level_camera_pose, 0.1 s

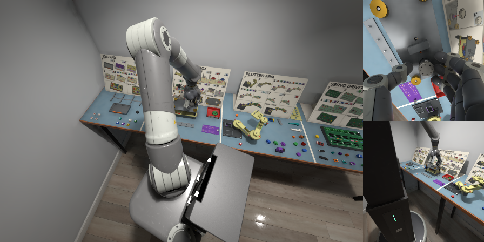R 69 750 655, 5 100 7, 55 -9 83, 44, tips 0 -35 176, 30 31 177, 0 33 178, -30 31 178. Base. Head -64 56. Camera 873, 0 83 56, 100 0 0
R517687414505600507555491583044t500500500i500500500m500500500r500500500 B500500500 E500500

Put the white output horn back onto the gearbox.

R518687414503600504555496583042t500502500i500499501m500497500r500498500
